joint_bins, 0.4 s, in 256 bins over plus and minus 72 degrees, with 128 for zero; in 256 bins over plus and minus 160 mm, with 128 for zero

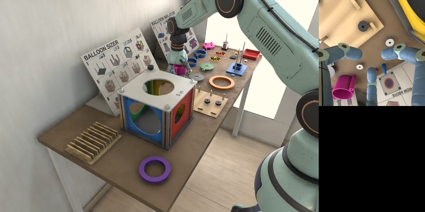R joints 30 50 69 5 55 -52, 532 -313 120, 0 0 -100, 94 33 0, 35, tips 0 -26 132, 22 13 132, -22 13 132. Torso joints 280. Base. Camera 101 562 690, 41 -68 -60, -86 -51 0

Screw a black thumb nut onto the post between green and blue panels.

130 132 141 130 112 71 63 128 128 128 128 128 128 128 128 128 128 128 128 128
